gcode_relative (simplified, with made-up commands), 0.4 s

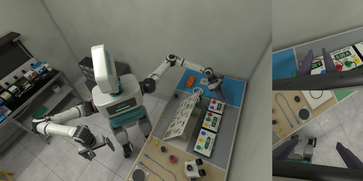R 394 -197 379, 0 0 -100, 0 -100 0, 128. L 262 763 168, 66 21 -72, 44 -89 14, 31. Base. Camera 789 44 1229, -66 8 -74, 31 93 -18

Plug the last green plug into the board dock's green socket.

T2 G91 G1 X-78.4 Y56.8 Z-57.7 A8.0 B11.3 C-8.1 S30.7
